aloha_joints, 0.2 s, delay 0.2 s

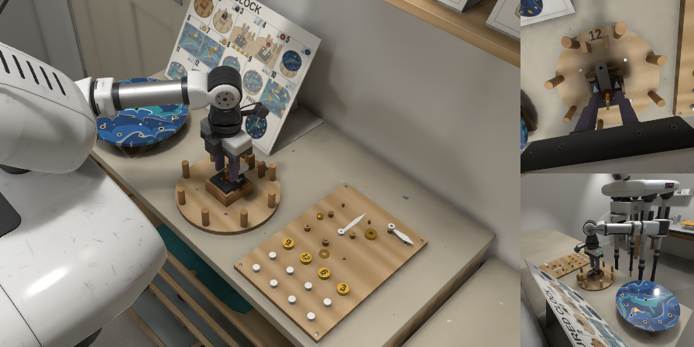R joints -84 99 79 122 77 94 140, 609 152 66, 0 0 -100, 3 -100 0, 34. Torso joints 585. Base. Camera 17 -582 1020, 48 51 -72, 74 -67 2
[-1.472, 1.726, 1.386, 2.129, 1.342, 1.648, 2.436, 0.31, 0.585, 0.000, 0.000, 0.000]

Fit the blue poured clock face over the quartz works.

[-1.486, 1.815, 1.360, 2.098, 1.248, 1.625, 1.868, 0.28, 0.585, 0.000, 0.000, 0.000]
